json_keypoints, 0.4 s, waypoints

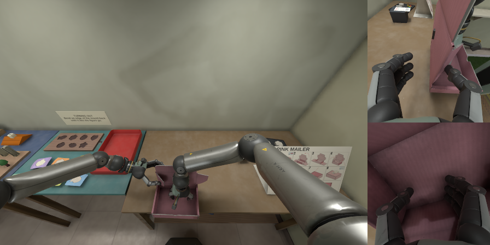R 384 15 20, 2 0 -100, 30 95 1, 65, tips 0 -42 145, 23 41 146, 0 41 146, -23 41 147. L 450 133 141, -3 -88 -47, -100 4 0, 67, tips 0 43 145, 23 -41 147, 0 -41 147, -23 -41 147. Base. Head 0 41. Camera 136 3 801, 75 0 -66, 0 -100 0
{"right": {"points": [381.6, 14.2, 140.4, 371.3, -26.1, 20.0, 396.6, 55.4, 20.8], "thumb": [0.0, -42.0, 145.0], "index": [23.0, 41.5, 146.5], "middle": [0.0, 41.0, 146.5], "ring": [-23.0, 41.0, 146.7]}, "left": {"points": [454.4, 239.0, 196.8, 407.2, 134.5, 140.8, 493.7, 131.5, 140.5], "thumb": [0.0, 43.4, 145.3], "index": [23.0, -41.1, 146.9], "middle": [0.0, -41.0, 146.6], "ring": [-23.0, -41.3, 146.8]}, "base": [0.0, 0.0, 0.000], "head": [0.000, 0.722]}

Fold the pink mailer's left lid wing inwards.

{"right": {"points": [381.1, 12.4, 130.8, 371.4, -30.1, 10.3, 398.3, 55.7, 11.4], "thumb": [0.0, -47.0, 146.0], "index": [23.0, 53.0, 147.4], "middle": [0.0, 41.0, 146.4], "ring": [-23.0, 41.1, 146.5]}, "left": {"points": [480.9, 215.8, 195.5, 433.2, 111.1, 139.8, 521.1, 108.2, 139.4], "thumb": [0.0, 45.5, 145.5], "index": [23.0, -41.0, 147.0], "middle": [0.0, -40.6, 146.5], "ring": [-23.0, -41.1, 147.2]}, "base": [0.0, -0.1, 0.000], "head": [0.000, 0.724]}
